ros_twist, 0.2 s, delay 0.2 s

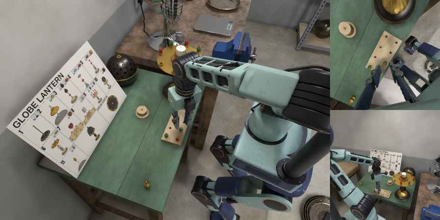R 316 113 87, 0 0 -100, -60 -80 0, 32. Camera 136 575 799, 29 -54 -79, -88 -48 0

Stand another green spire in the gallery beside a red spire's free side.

twist: {linear: {x: -0.001, y: 0.001, z: -0.037}, angular: {x: 0.00, y: 0.00, z: 0.00}}
gripper: {position: 0.032}
